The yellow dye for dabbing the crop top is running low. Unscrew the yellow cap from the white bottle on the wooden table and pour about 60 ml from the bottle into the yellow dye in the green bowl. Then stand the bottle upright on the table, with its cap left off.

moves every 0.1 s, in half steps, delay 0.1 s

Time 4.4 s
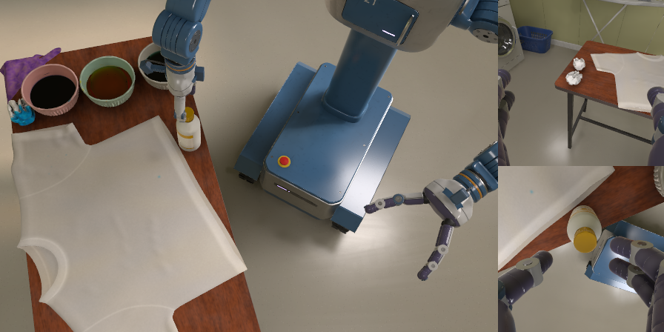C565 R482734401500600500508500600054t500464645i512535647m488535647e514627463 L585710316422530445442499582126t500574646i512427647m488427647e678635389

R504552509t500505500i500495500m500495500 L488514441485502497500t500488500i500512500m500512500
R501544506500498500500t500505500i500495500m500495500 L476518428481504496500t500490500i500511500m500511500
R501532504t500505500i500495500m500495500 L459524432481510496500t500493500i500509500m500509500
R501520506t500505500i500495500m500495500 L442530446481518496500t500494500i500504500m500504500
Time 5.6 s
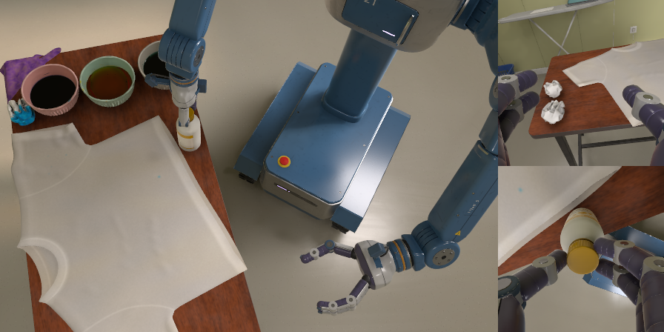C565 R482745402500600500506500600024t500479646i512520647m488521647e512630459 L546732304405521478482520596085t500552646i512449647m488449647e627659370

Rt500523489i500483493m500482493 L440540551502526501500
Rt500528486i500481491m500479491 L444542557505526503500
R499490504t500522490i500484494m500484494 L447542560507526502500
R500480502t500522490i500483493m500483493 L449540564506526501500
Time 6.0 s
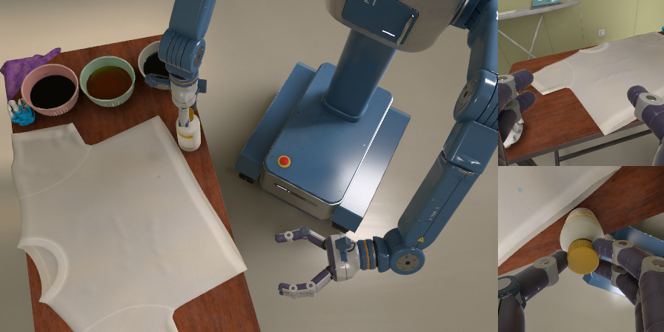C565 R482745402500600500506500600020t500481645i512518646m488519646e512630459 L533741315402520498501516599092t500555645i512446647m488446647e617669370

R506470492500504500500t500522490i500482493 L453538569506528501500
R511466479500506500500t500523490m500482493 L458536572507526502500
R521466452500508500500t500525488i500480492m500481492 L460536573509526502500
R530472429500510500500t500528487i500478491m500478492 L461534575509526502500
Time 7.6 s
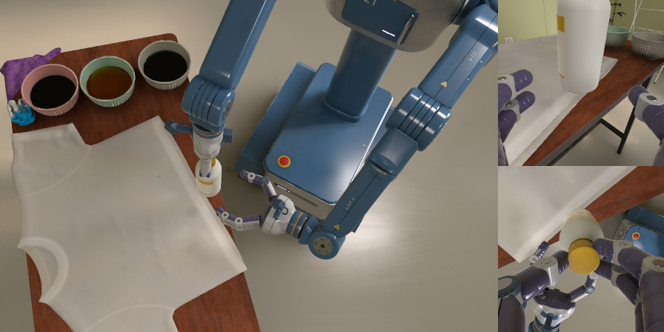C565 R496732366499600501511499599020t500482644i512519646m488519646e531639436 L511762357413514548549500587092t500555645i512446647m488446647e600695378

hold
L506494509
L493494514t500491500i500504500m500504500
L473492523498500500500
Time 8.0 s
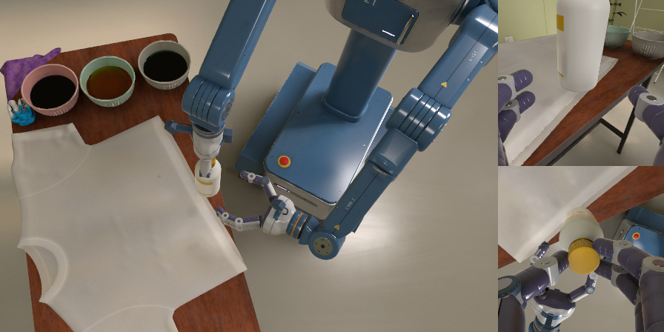C565 R496732366499600501511499599020t500482644i512519646m488519646e531639436 L510762358413514548548500588090t500554645i512447647m488447647e599695378

L460490532t500493500
L458490533496500501500t500499500i500504500m500504500
L466492531i500504500m500504500
L477492524499500502500t500505500i500504500m500504500
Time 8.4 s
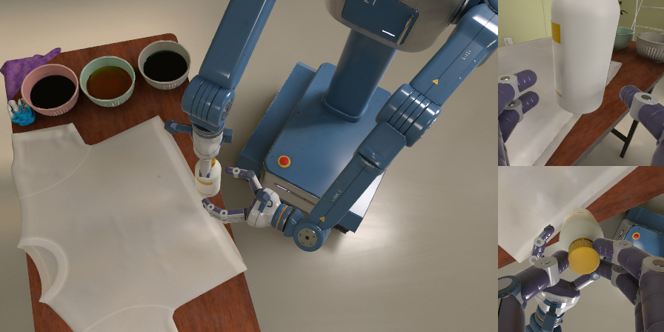C565 R496732366499600501511499599020t500482644i512519646m488519646e531639436 L501761362413515548549502587079t500548646i512451647m488451647e595698382

L485492522t500505500i500504500m500504500
L491492521i500504500m500504500
L498492517i500504500m500504500
L503492514i500505500m500505500
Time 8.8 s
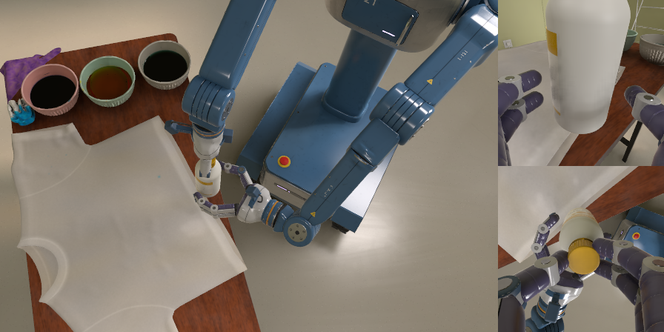C565 R496732366499600501511499599020t500482644i512519646m488519646e531639436 L497761364413514548549503587080t500552646i512456647m488456647e594700384

Li500505500m500505500
Li500505500m500505500
Li500505500m500505500
Li500505500m500505500
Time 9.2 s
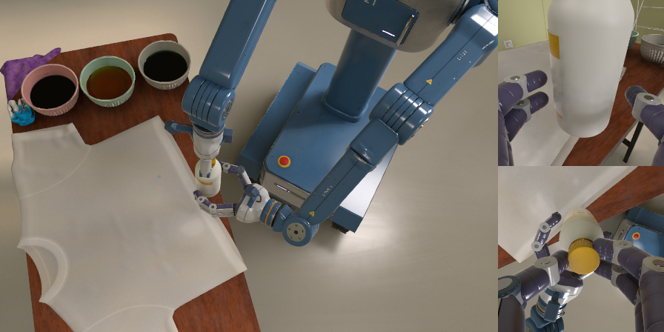C565 R496732366499600501511499599020t500482644i512519646m488519646e531639436 L497761364413514548549503587075t500553646i512461647m488461647e594700384

Li500505500m500505500
Li500505500m500505500
Li500505500m500505500
Li500505500m500505500
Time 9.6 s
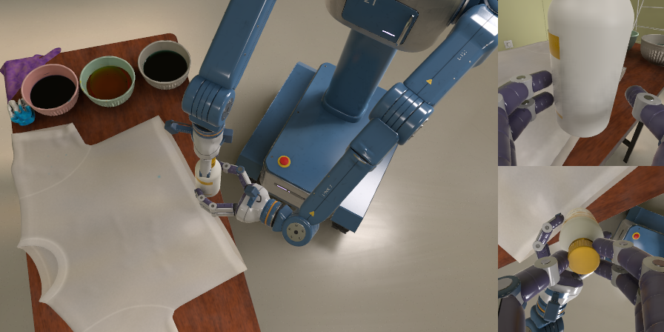C565 R496732366499600501511499599020t500482644i512519646m488519646e531639436 L497761364413514548549503587069t500553646i512467647m488467647e594700384

Li500506500m500506500
Li500506500m500506500
Li500506500m500506500
Li500500499m500506500
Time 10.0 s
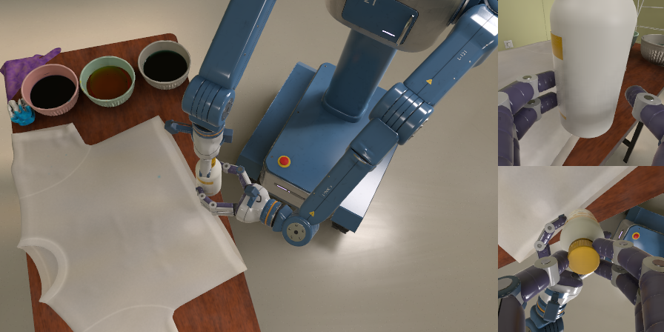C565 R496732366499600501511499599020t500482644i512519646m488519646e531639436 L497761364413514548549503587064t500553646i512472647m488473647e594700384

Lm500506500
Lt500493500i500504499m500503499
Lt500482499i500512497m500510496
Lt500470496i500521494m500518493
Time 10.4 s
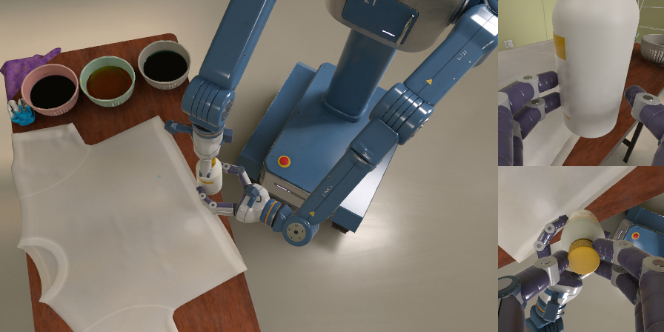C565 R496732366499600501511499599020t500482644i512519646m488519646e531639436 L497761364413514548549503587054t500547646i512475646m488476647e594700384

Rt500528486i500475489 Lt500466493i500524492m500523491
hold
Lt500467492i500527491m500526491
hold
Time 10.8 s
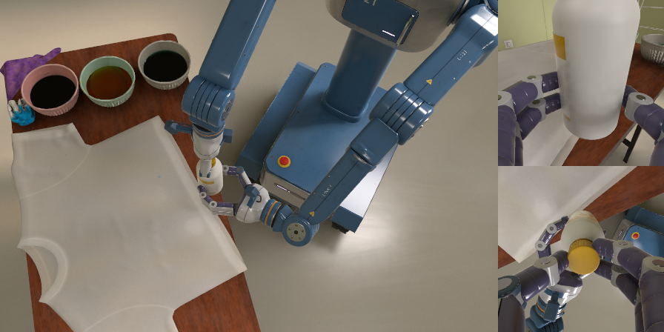C565 R496732366499600501511499599020t500482645i512518646m488518646e531639436 L497761364413514548549503587050t500543645i512476646m488477646e594700384

hold
R503498505498488500500 Lt500467492m500526490
R503498503498476500500
R503496503500476500500
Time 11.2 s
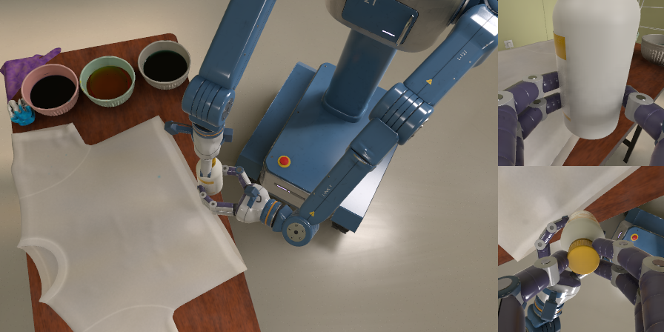C565 R496732366499600501503499600020t500482645i512519646m488518646e531639436 L497761364413514547548503588049t500543645i512476646m488478646e594700384

R503498505500478500500
R503500505498480500500
R503500505498482500500
R503500505500482500500
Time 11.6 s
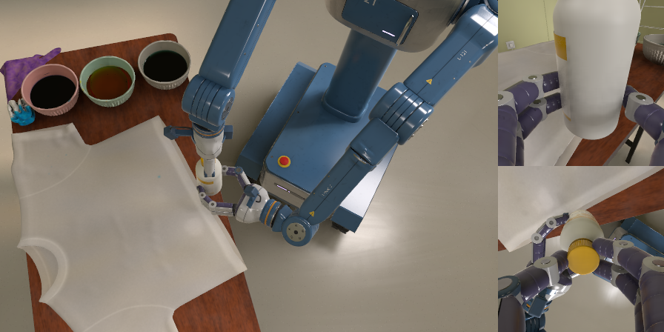C565 R496731366499600501490499599020t500482645i512519646m488518646e531639437 L496761363413514547548504588049t500544645i512476646m488478646e594700384

R503500503500480500500
R503500503500478500500
R503500505500474500500
R503500505500470500500
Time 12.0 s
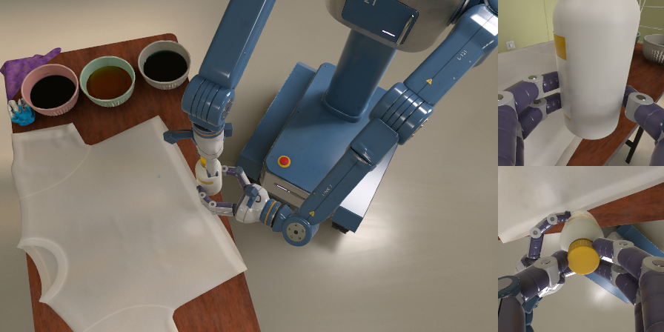C565 R496731366499600501475499597020t500482645i512519646m488518646e531639436 L496760363413514547548504588049t500543645i512476646m488478646e594700384

R503500505500462500500 L512498518
R503500503500450500500
R503500503500436500500
R503498503500418500500 L510496514
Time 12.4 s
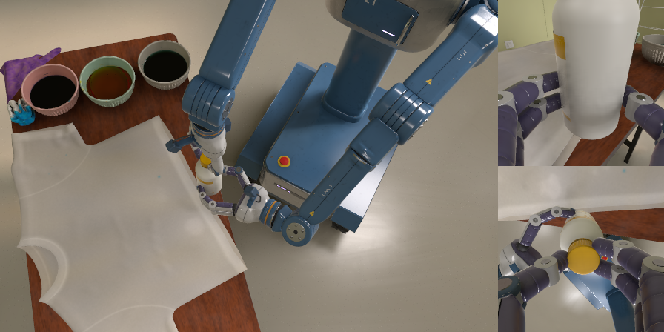C565 R496732366499600501442498582020t500482645i512518646m488518646e531639436 L496761364413514548548503587049t500543645i512476646m488478646e594700384

R503498505500400498500
R503498505500390498500
R503496503500390500500 L512494514
R505496503500390500500 L511494512
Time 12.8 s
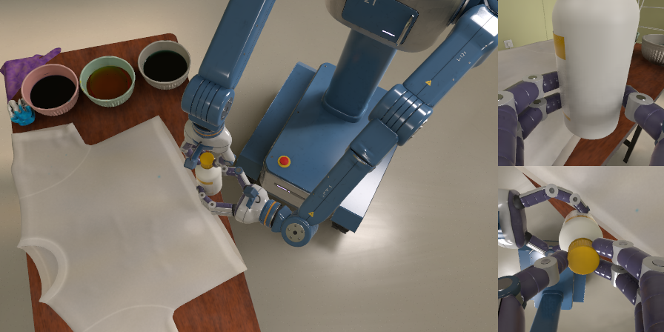C565 R496732366499600501402499518020t500482645i512518646m488518646e531639436 L496761363413514548549503587049t500543645i512476646m488478646e594701384

R505496503502390500500
R503498503502390500500 L513494513
R503498503500388500500 L513494513
R503496505500388498500 L513494513
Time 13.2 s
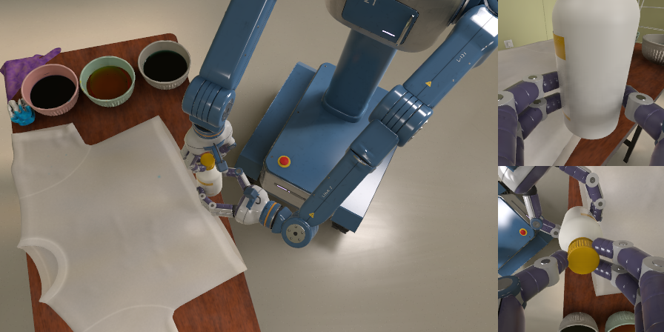C565 R496732366499600501420500440020t500482645i512518646m488518646e531639436 L496761363413514548549503587049t500543645i512476646m488478646e594702384

R503496505500390500500
R503496503500388500500 L514494515
R503498503502392500500
R503498503502390500500 L514494515
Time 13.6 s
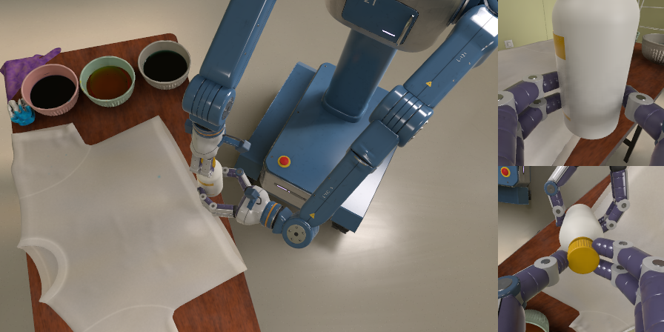C565 R496732366499600501488501401020t500481645i512518646m488518646e531639436 L497761363413514548549503587049t500543645i512476646m488478646e594702384

R503498505502388500500
R503496505502388500500 L512494516
R503496505502390500500 L512494518
R503498503500392500500
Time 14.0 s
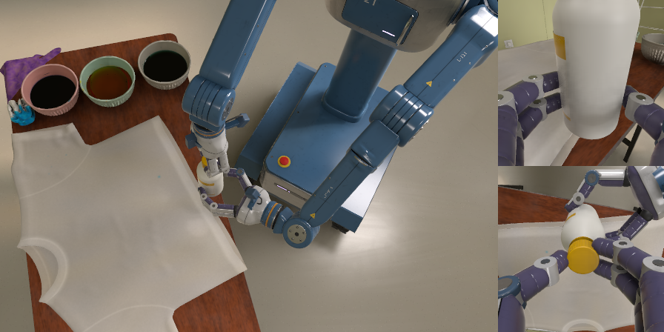C565 R496732366499600501565501424020t500481645i512518646m488518646e531639436 L497762363413514548548503587049t500543645i512476646m488478646e594701384

R503498503500392500500
R501498506502388500500 L512494516
R501496506502388500500 L510494516
R503496503500390500500 L510496516
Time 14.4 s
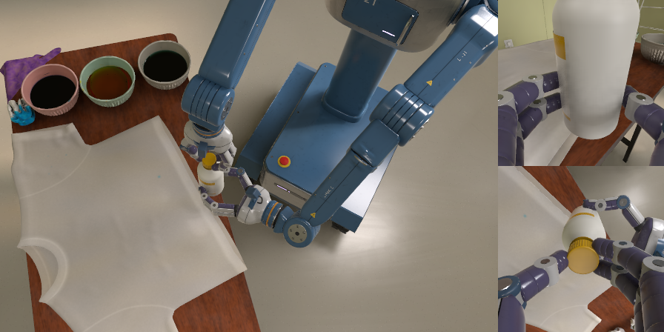C565 R496732366500600501600500495020t500481645i512518646m488518646e531639436 L497762363413514548548503587049t500543645i512476646m488478646e594701384

R503498503500390502500 L510498516
R503498503500388502500 L510498516i500527489
R505498503500396500500 L508498517
R503498503500436500500
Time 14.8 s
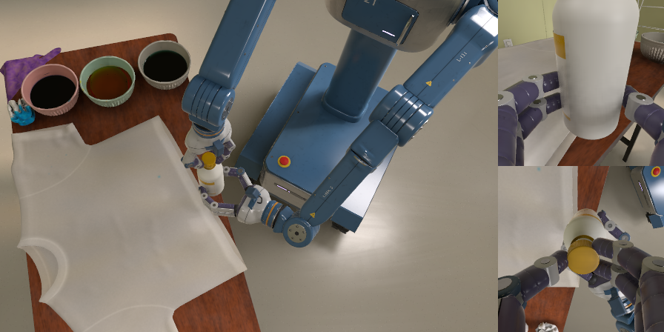C565 R496732366499600501573500568020t500481645i512518646m488518646e531639436 L497763364413514548549503587049t500543645i512476646m488478646e594702384

R503498505500478500500
R503496505500496500500
hold
R503498503
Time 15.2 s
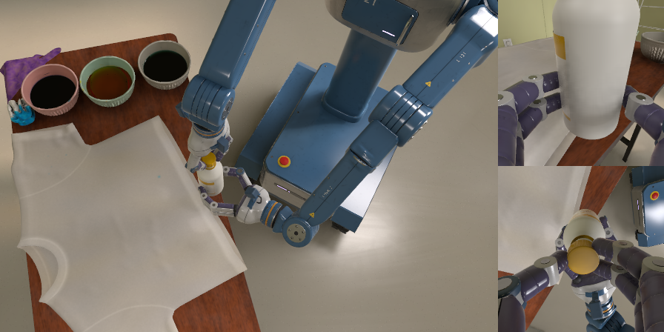C565 R496732366499600501566500576020t500481645i512518646m488518646e531639436 L497763364413514548549503587049t500543645i512476646m488478646e594702384

R503496503
R503488503
R503480505
R502470510500502500500
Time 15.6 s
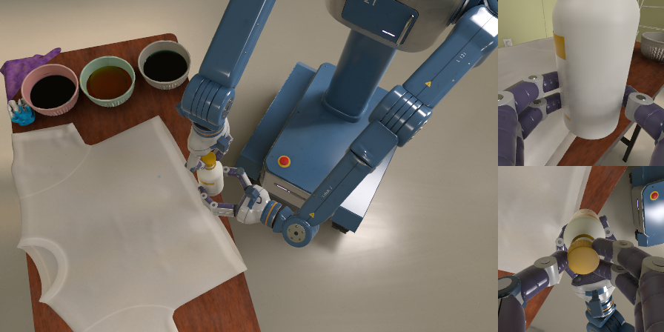C565 R496730366499600501566500575020t500481645i512518646m488518646e532638437 L497763364413514548549503587049t500543645i512476646m488478646e594702384

R498466519500504500500
R488478546498512500500
R479496575498522499500
R474516590500526498500
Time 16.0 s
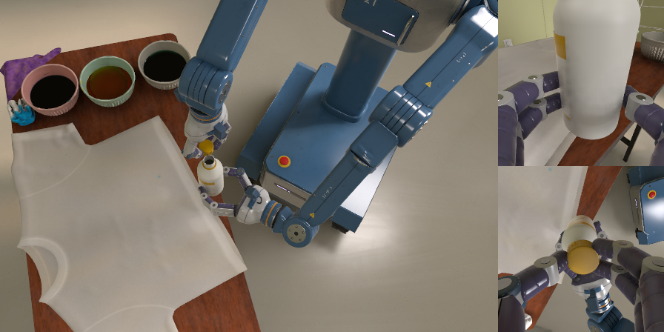C565 R493726374499600500572500569020t500481645i512518646m488518646e530632444 L497763364413514548549503587049t500543645i512476646m488478646e594702384

R471534593500528500500
R474556580500526500500
R478572569500526500500
R481586558500524502500
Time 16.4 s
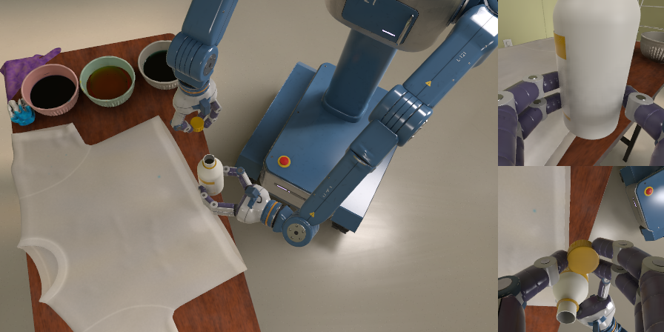C565 R488738391501600499585500553020t500481645i512518646m488518646e521629453 L497763364413514548549503587049t500543645i512476646m488478646e594702384

R485592549500522502500
R486594545502522501500
R486596545502520501500
R487594540500518502500
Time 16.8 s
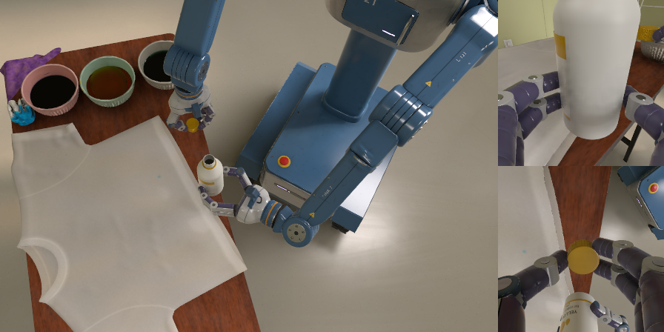C565 R484758400500600500592500540020t500481645i512518646m488518646e510637452 L497763364413514548549503587049t500543645i512476646m488478646e594702384

R490592535500514502500
R493576524500510502500
R497558513
R499538506
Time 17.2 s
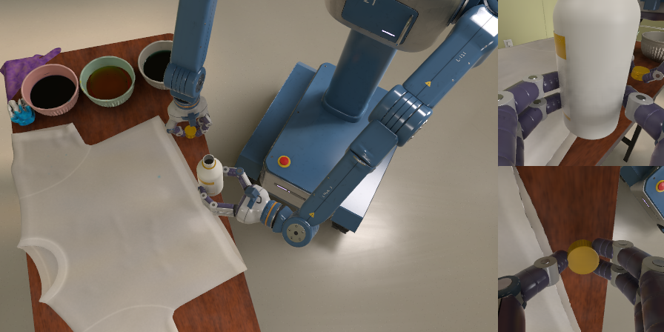C565 R483775405500600500595500532020t500481645i512518646m488518646e504647447 L497763364413514548549503587049t500543645i512476646m488478646e594702384

R501526506
R501516506
R499512506
hold
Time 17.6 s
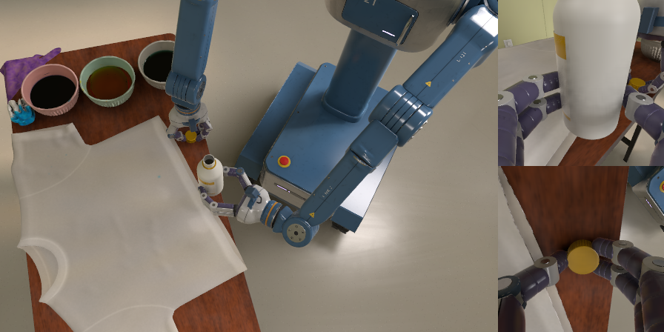C565 R483780405500600500595500533020t500481645i512518646m488518646e503650445 L497763364413514548549503587049t500543645i512476646m488478646e594702384

hold
hold
R499506504t500522490i500481492m500482493
R499506504500498500500t500508497i500493498m500494498
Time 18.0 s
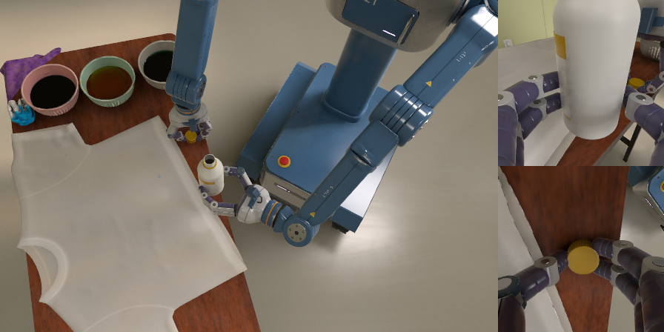C565 R483780405500600500595500533020t500481645i512518646m488518646e503650445 L497763364413514548549503587049t500543645i512476646m488478646e594702384

Rt500499500i500501500m500501500
R499504506t500497500i500503500m500503500
R501496506500502500500t500495500i500505500m500505500
R501486506t500482500i500518500m500518500
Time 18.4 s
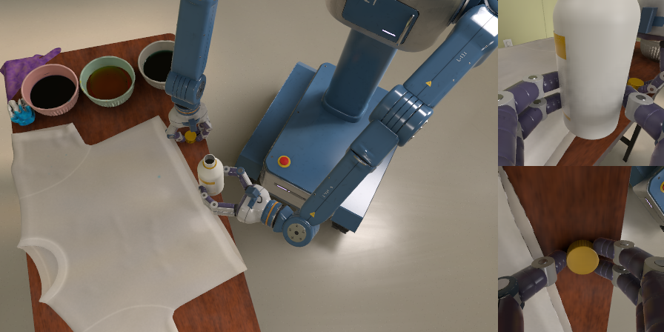C565 R483780405500600500594500533026t500478645i512521646m488521646e503650445 L497763364413514548549503587049t500543645i512476646m488478646e594702384

R499468506500502502500t500467499i500532499m500532499
R499450506t500469500i500531500m500531500
R501440506t500480500i500521500m500521500
R501436506t500493500i500509500m500509500
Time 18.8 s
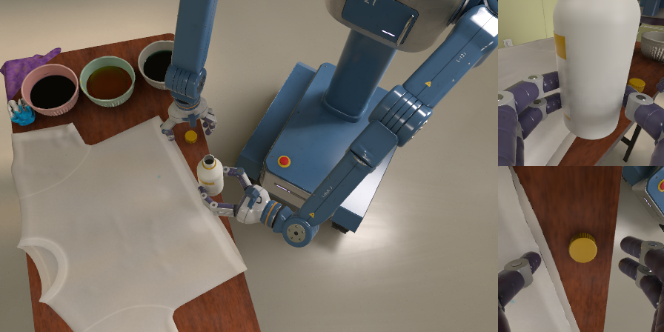C565 R483771405500600500595500533089t500446645i512552646m488552646e504644449 L497763364413514548549503587049t500543645i512476646m488478646e594702384

R499458506
R499484506 Li500528488m500525490
hold
hold
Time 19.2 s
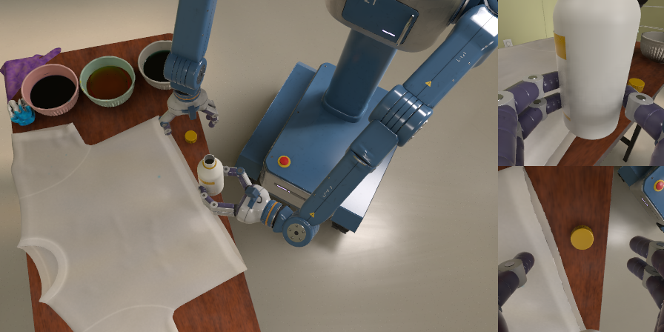C565 R483765405500600500595500532092t500445645i512554646m488554646e506640452 L497763364413514548549503587049t500544645i512477646m488478646e594702384

hold
R501500504498502500500
R500502500494504501500
R501506494487506505500
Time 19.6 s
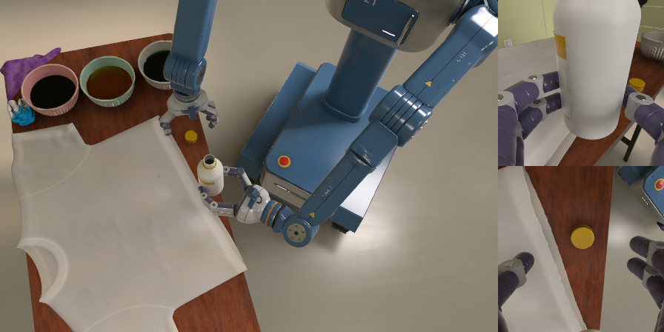C565 R483766404500600498595501531092t500445645i512554646m488554646e505640452 L497763364413514548549503587049t500544645i512477646m488478646e594702384

R501508487479508507500
R503508485473510507500
R506504482466512506500
R508498484462512503500
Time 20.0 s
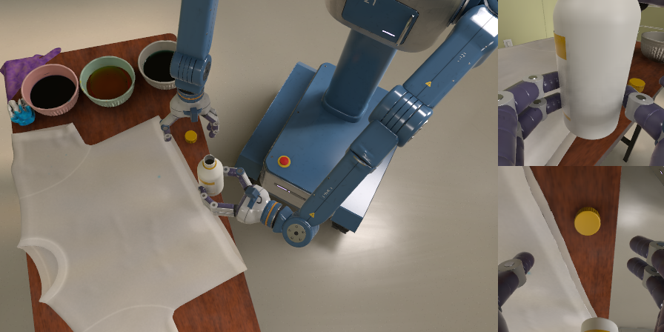C565 R484768399495598479597510523092t500445645i512554646m488554646e504640454 L497763364413514548549503587049t500544645i512477646m488478646e594702384

R515488486454518499500
R521480474450518504500
R525470475448516506500
R535458481446516499500
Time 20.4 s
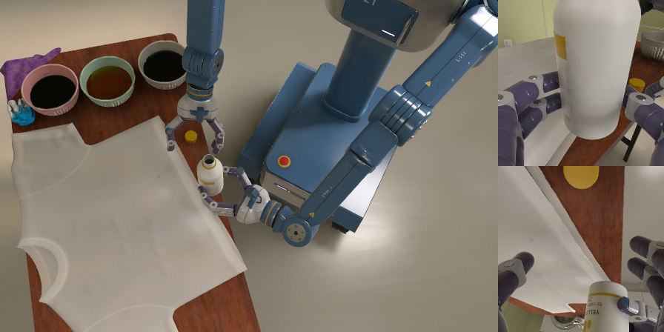C565 R488765389488585449598518507092t500445645i512554646m488554646e503640455 L497763364413514548549503587049t500544645i512477646m488478646e594702384

R536450479444514491500
R536448485448512488500
R535446490452512487500
R530446495458510487500
